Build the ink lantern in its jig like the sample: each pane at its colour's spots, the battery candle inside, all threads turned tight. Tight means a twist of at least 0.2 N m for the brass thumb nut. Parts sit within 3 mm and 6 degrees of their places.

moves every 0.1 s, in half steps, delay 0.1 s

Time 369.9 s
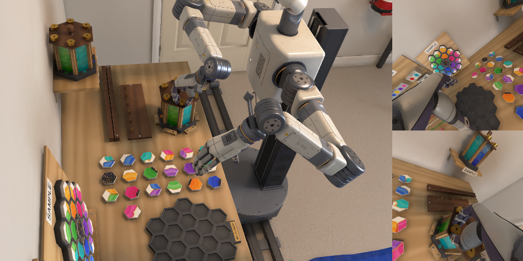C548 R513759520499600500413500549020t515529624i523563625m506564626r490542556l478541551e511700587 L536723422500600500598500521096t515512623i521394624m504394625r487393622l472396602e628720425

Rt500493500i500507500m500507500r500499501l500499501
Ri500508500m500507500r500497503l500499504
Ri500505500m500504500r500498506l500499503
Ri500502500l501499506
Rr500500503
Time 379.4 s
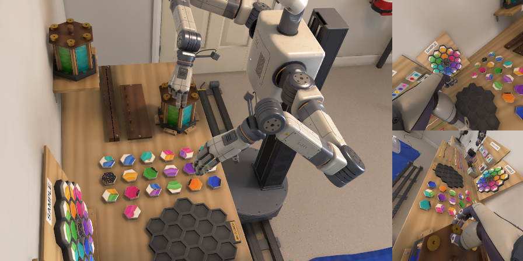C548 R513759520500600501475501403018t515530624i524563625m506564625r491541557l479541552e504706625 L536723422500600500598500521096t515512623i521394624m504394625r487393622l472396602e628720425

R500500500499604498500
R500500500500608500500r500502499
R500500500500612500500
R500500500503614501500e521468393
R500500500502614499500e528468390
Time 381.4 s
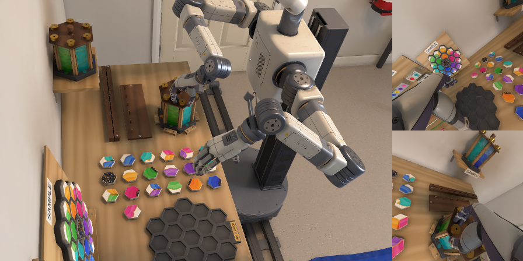C548 R513759520500600500406500533034t515522624i524572625m507572625r490539564l479539559e512698587 L537723422500600500598500521096t515512623i521394624m504394625r487393622l472396602e628720425

R501500502500390500500r500501501e475498596
R501500502500388500500r500501501
R500500500500388500500e478520605
R500500500499390498500
R498500501499392498500e488534590
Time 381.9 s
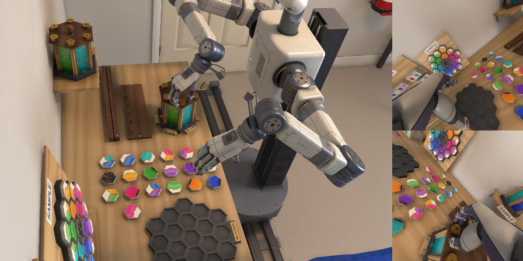C548 R513759520500600501418500443034t515522624i524572625m507572625r490540566l479539559e506699609 L536722422500600500598500521096t515512623i521394624m504394625r487393622l472396602e628720425

R498500501497394499500e494530578
R498500501497400499500
R500500500499408498500e495534532
R499500498499412498500
R499500496499412498500e489572489
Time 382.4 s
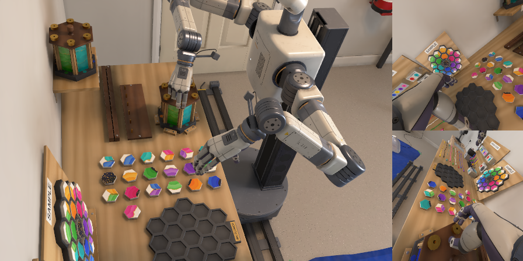C548 R513759520500600501489501401034t515522624i524572625m507572625r490540566l479539559e504707625 L536722422500600500598500521096t515512623i521394624m504394625r487393622l472396602e628720425

R497502499499406498500
R498502501500398500500
R500500500500392500500
R502500499500388500500
R501500497500388500500t500505500i500495500m500491500
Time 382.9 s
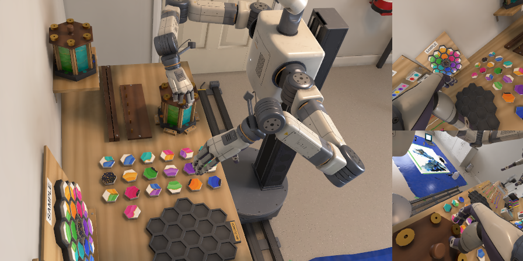C548 R513759520500600501567500426034t515522624i524572625m507572625r490540566l479539559e502723617 L536722422500600500598500521096t515512623i521394624m504394625r487393622l472396602e628720425

R499500498500388500500e515502394
R500500500500398500500i500495500m500496500
R500500500500414500500t499504500i500495500m500497500e519474422 Le504498500
R500502500501452502500t499500500i500498500m500501500
R500500500501502502500t500504499m500498500r500500499
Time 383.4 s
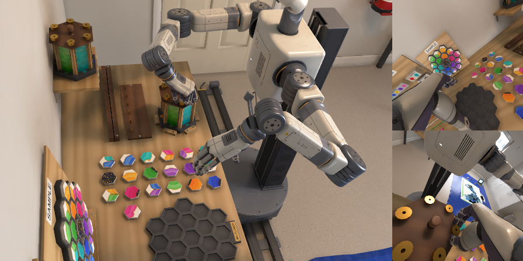C548 R513758520501600500600499500023t515527625i524565625m507564625r490540566l479539559e505724594 L537723422500600500598500521096t515512623i521394624m504394625r487393622l472396602e629720425

R498502501501550502500t500508498i499498499m499497499r500500497l500500498
R499502503501584502500t501510498m499496499l501500497e480506583
R499500503501604502500t501510498i500496499m500495499r500500497
R501500502500612500500t503509498r500500497l501501497e486490608
R503500501500614500500r500500497
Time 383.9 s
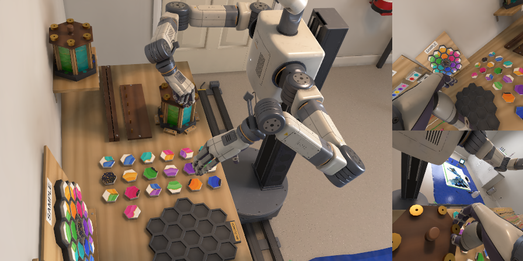C548 R513759519500600501585501447019t513529624i523564625m506562625r490540563l479539557e503723605 L536723422500600500598500521096t515512623i521394624m504394625r487393622l472396602e628720425

R503500501500612500500t503509498i499496499m500495498r500500497l500500498
R503500501498608501500r500500497l500500498e505446569
R503500501498600501500l500500498
R503498501498592501500
R503500501498590501500r499501498l500501498
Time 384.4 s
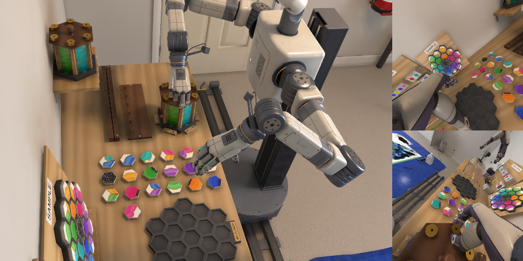C548 R513759520500600501511501401018t513529624i523563625m507562625r491540559l479540553e503713624 L536723422500600500598500521096t515512623i521394624m504394625r487393622l472396602e628720425

R504500500498590501500e505464492
R504500500500592500500
R504500499500598500500t503509498r500501499l500501499
R504500499500604500500
R504498499501608502500
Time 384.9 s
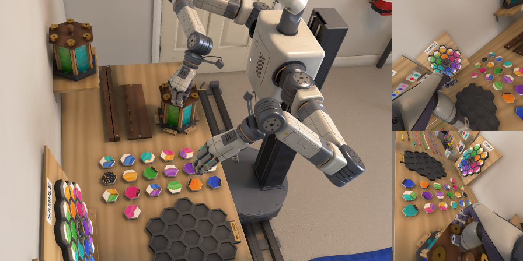C548 R513759520501600501437501422018t514530624i523563625m507562625r490541557l478541551e504703621 L536722422500600500598500521096t515512623i521394624m504394625r487393622l472396602e628720425

R504500499501612502500m499494498r500502499e519466398
R501500497501612502500
R501498497501614502500
R501498497501612502500e528498399
R501500497501604502500t502505499i500498500m500497499
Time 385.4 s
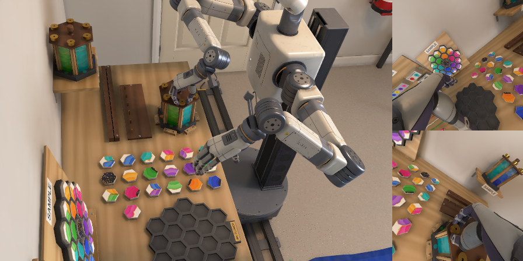C548 R513759520501600500400501505018t514530624i523564625m506562625r490543556l478542551e508698598 L537722422500600500598500521096t515512623i521394624m504394625r487393622l472396602e628720425

R501498497501588502500t500501500i500499500m500499500
R502498499501564502500t500498500i500502500m500502500
R500500500501534502500t500496500i500504500m500504500
R500500500t501493500i500507500m500508500r500499501l500499501
Rm500508500r500499502
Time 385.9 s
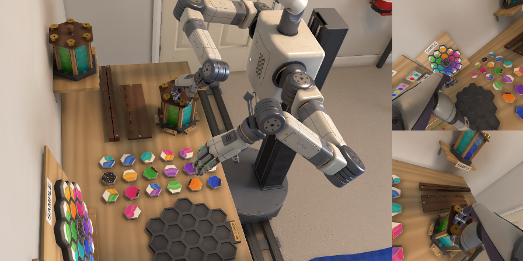C548 R513759520500600500418500557024t514527624i523566625m506565625r490543556l478542551e513700584 L536723422500600500598500521096t515512623i521394624m504394625r487393622l472396602e628720425

Rm500505500r500498506l501498505
R500500500500498500500r500499504l501499504
R499500498500480500500r500498504l501498504
R499500498500454500500r500499505l501498503e494482528
R498500501500422500500
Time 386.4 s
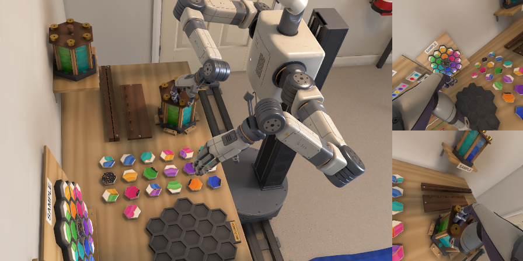C548 R513759519500600500414500550035t514522624i524571625m506571625r490540561l479539556e513700584 L536723422500600500598500521096t515512623i521394624m504394625r487393622l472396602e628720425

R499500503500398500500t501500500r500501503l500500502
R499500503500382500500r500500502
R501500502499378498500e473508609
R500500500499380498500l500501501
R500500500500382500500
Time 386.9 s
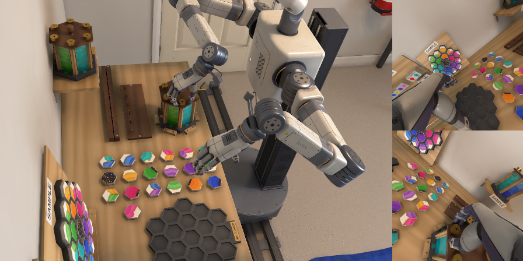C548 R513759520500600501407501463035t515522624i523571625m506571625r490540566l479538558e507698603 L536722422500600500598500521096t515512623i521394624m504394625r487393622l472396602e628720425

R500500500498388501500e488530592
R500500500497396499500e495520577
R498500501499402498500
R497500499499406498500
R497500499499410498500
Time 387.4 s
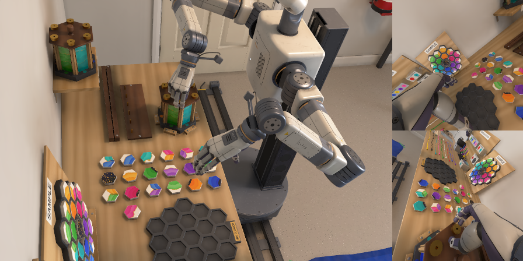C548 R513759520499600501465501406035t515522624i523571625m506571625r490540566l479539559e504704624 L536722422500600500598500521096t515512623i521394624m504394625r487393622l472396602e628720425

R497500499499408498500e488580496
R500500500499404498500
R500502500499398498500
R499500498498390501500
R501500497498382501500t500505500i500495500m500495500
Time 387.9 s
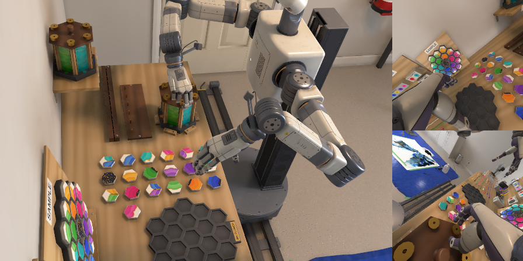C548 R513759520501600501551500414035t515522624i523571625m506571625r490540566l479539559e502720621 L536722422500600500598500521096t515512623i521394624m504394625r487393622l472396602e628720425

R501500497500378500500
R500502500500384500500i500495500m500495500e515498394
R500500500501402502500t500504500i500495500m501495500
R500500500501436502500t499504500i500496500e514470443
R500500500501492502500t499504500m500497500
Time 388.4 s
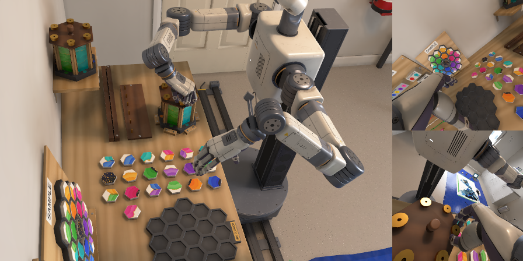C548 R513759520501600499599499489023t516527624i524565625m506565625r490540566l479539559e504725598 L536723422500600500598500521096t515512623i521394624m504394625r487393622l472396602e628721425

R498500501501544502500t499503499m500499499e490486547
R499502503501586502500t500507498i500498499m500498499r500501498l500500498
R499502503503610501500t502509497i499496498m500497498r500500497l501500497e485492605
R501500502500620500500
R501500502498618501500t503509498i499495499m499495499r500500497l501501497
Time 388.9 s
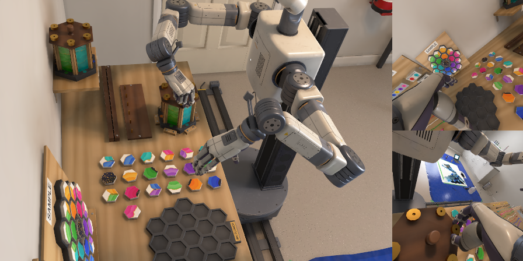C548 R513759520500600501579501439019t514529624i524563625m507563625r490540564l479539557e503721608 L536722422500600500598500521096t515512623i521394624m504394625r487393622l472396602e628720425

R503498501498610501500r500500497
R502498499498602501500t504508499l500500498
R502500499500596500500r500500497l500500498
R503500501498592501500e515424516
R503500501500592500500e510446498
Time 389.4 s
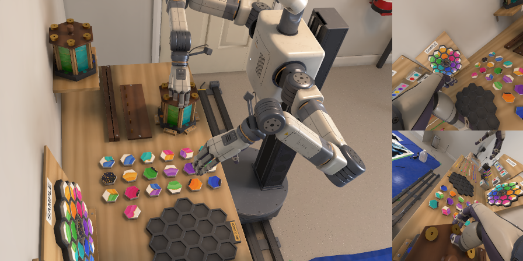C548 R513759520500600501502501400018t514529624i523563625m506562625r491540560l479540554e503711625 L536723422500600500598500521096t515512623i521394624m504394625r487393622l472396602e628720425

R503500501500594500500r499501497l500501498e506468476
R502500499500598500500
R502500499501606502500
R502500499501614502500
R502500499501620504500i499494498r500502499l500501499e519462394
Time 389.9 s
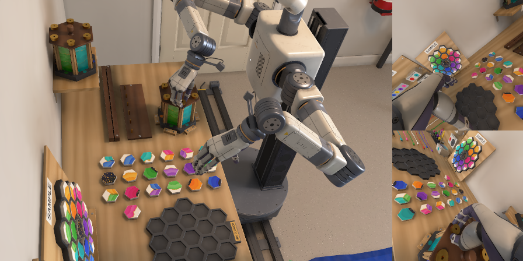C548 R513759520501600500427501431018t515530624i524564625m506562625r490541557l479541552e505700618 L536722422500600500598500521096t515512623i521394624m504394625r487393622l472396602e628720425

R502500499501622502500
R502500499503622501500e530482383
R502500499503620501500
R502500499503608503500t502504499i500497499m500498499
R502500499503590501500t499500500i500501500m500501500
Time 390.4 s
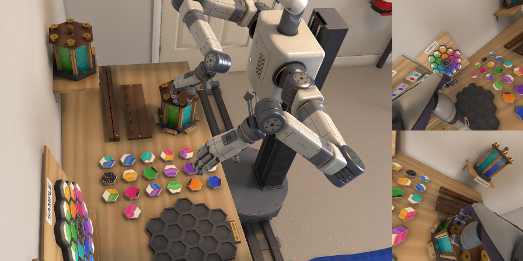C548 R513759520501600500403501526018t515530624i524563625m506562625r490543556l478542551e511695593 L536722422500600500598500521096t515512623i521394624m504394625r487393622l472396602e628720425

R502498499501558502500t500498500i500502500m500503500
R500498500501528502500t500495500i500504500m500504500
R500500500t501492500i500507500m500509500r500498502l500499501e506492493
Rm500507500r500497504l500499503e502496499
Rt500497500r500498506l501497505
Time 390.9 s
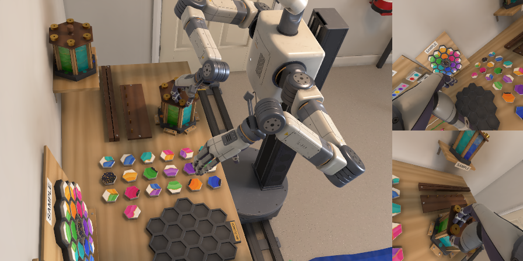C548 R513759520500600500418500558030t515524624i524569625m506569625r490541557l478541551e514698583 L536722422500600500598500521096t515512623i521394624m504394625r487393622l472396602e628720425

Rl501498506
R498500501500494500500r500500503l500499503
R500500500500472500500m501500500r500500502l500500502
R500500500500444500500r500500502l500500502
R500500500500414500500r500500502e481484563
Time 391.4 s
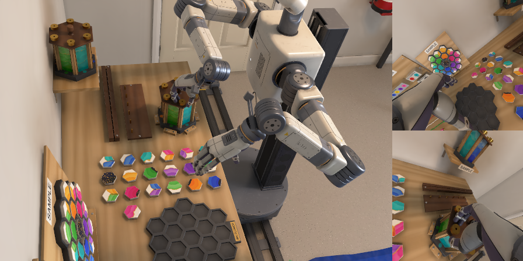C548 R513759520500600500414500552035t515522624i524572625m506572625r490540563l478539557e513697585 L536723422500600500598500521096t515512623i521394624m504394625r487393622l472396602e628720425

R498500501499394498500r500500502
R498500501499382498500r500500502l501500501e473498603
R501500502500380500500
R501500502500378500500
R500500500500380500500e481534606
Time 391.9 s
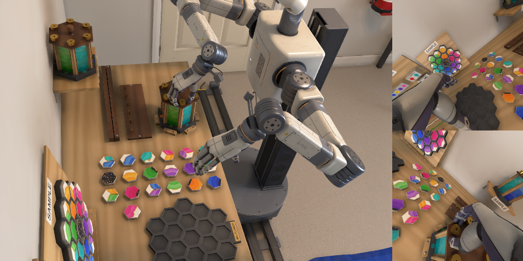C548 R513759520500600501409500458035t515522624i524572625m507571625r490540566l479539559e507696605 L536722422500600500598500521096t515512623i521394624m504394625r487393622l472396602e628720425

R498500501497388499500e490526592
R498500501497398499500
R498500501499406498500
R499500498499408498500
R497500499499408498500
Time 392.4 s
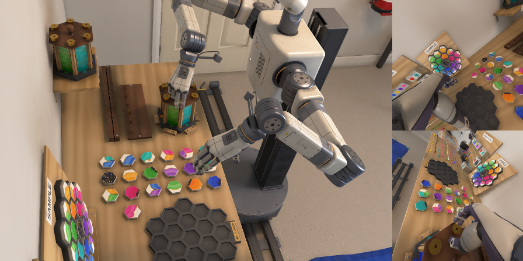C548 R513759520500600501477501403035t515522624i524572625m507571625r490540566l479539559e504704624 L537722422500600500598500521096t515512623i521394624m504394625r487393622l472396602e628720425

R497500499498406501500e487580490
R500502500498404501500
R500502500500396500500
R500500500500386500500
R501500497500380500500t500505500i500495500m500495500
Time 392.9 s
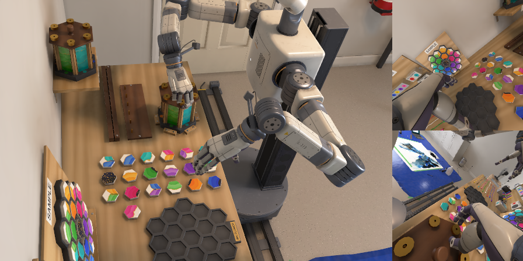C548 R513759520500600500557500418035t515522624i524572625m507571625r490540566l479539559e502720620 L536722423500600500598500521096t515512623i521394624m504394625r487393622l472396602e628720425

R501502497500378500500e511510391
R500500500500390500500t500505500i500495500m500495500
R500500500501410502500t500504500i500495500m500495500
Rt500504500i500495500m500496500e512474453
R500500500503506501500t500501500i499500500m500499500e499468509
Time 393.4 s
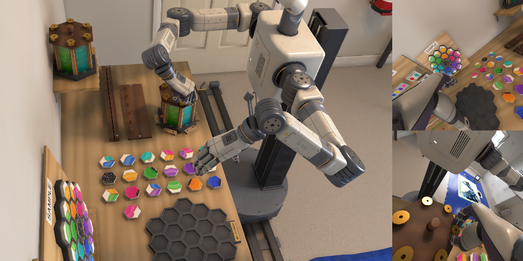C548 R513759520501600499600499493023t516527625i524565625m507565625r490540566l479539559e505724597 L536723422500600500598500521096t515512623i521394624m504394625r487393622l472396602e628720425

R498502501503560501500t499506498i499499499m500499499r500500499l500500499
R499502503501596502500t500508498i499499499m499498499r500500497l500500497
R499500503501614502500t500507498m499499499
R501500502500620500500t502506498m500498499r500500497
R503500501498616501500t503506499i500497500m500498499r500500497l501501498
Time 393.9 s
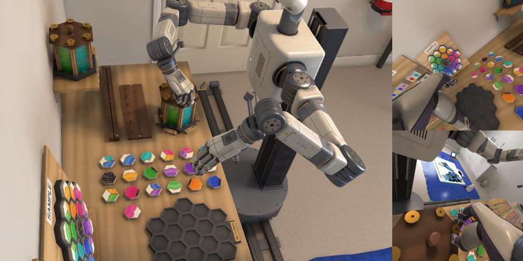C548 R513759520500600501576501435019t513530624i523564625m506564625r490540563l479539557e502721609 L536723422500600500598500521096t515512623i521394624m504394625r487393622l472396602e628720425

R502498499498608501500i500497499l501501498e505448575
R502498499498600501500t503507499i500496499m500496499r500500497l501501498
R502498499498596501500t503508498i500495499r500500497l500500498
R502498499498590501500l500500498
R503500501501590502500t503509498i499495499m500496499r500501497l500500498e510450492
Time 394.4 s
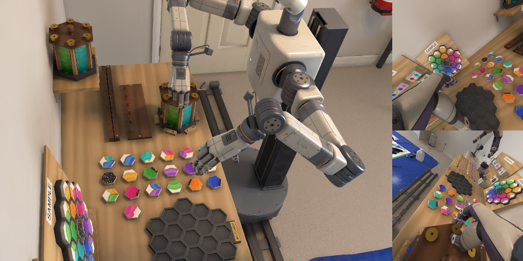C548 R513759520500600500499500400018t514530624i524563625m506563625r490540559l479540554e504708625 L536722422500600500598500521096t515512623i521394624m504394625r487393622l472396602e628720425

R504500499501592502500e498498473
R502500499501598502500e493514455
R502500499498608501500t504508498r500501499l500501499
R502500499501616502500
R501500497501622502500e518468390
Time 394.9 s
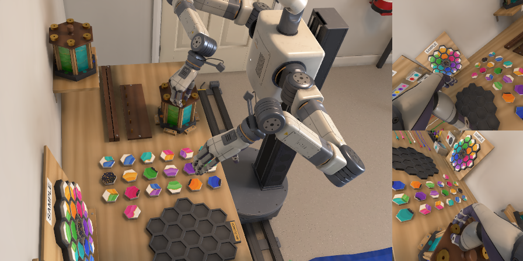C548 R513759520501600500425501434018t514530624i524564625m506563625r490541557l479541552e504704618 L536722422500600500598500521096t515512623i521394624m504394625r487393622l472396602e628720425

R501500497501622502500r499501499l500501499e528462384
R501500497501622502500
R500500500503622503500t504507499i499496499e531494392
R500498500503606501500t502503500i500498500m500498500
R499498498503586501500t501499500i500501500m500501500r501499501l500499501
